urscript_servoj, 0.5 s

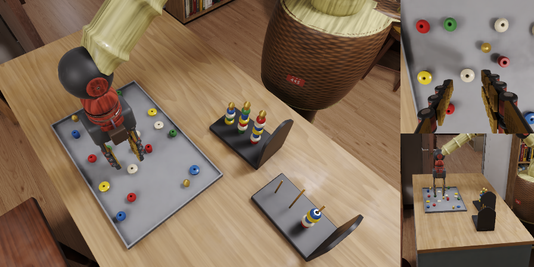R joints 18 49 22 56 0 54 -88, 750 -237 80, 0 0 -100, -94 34 0, 43. Torso joints 293. Base. Camera 920 93 668, -46 -31 -83, -55 84 0
servoj([0.3196, 0.8471, 0.3762, 0.9694, -0.0001, 0.9453, -1.5444])
rq_move(172)
set_torso([0.293])
set_base([0.000, 0.000, 0.0000])

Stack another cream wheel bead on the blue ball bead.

servoj([0.3188, 0.9007, 0.3873, 0.9470, 0.0010, 0.9058, -1.5442])
rq_move(213)
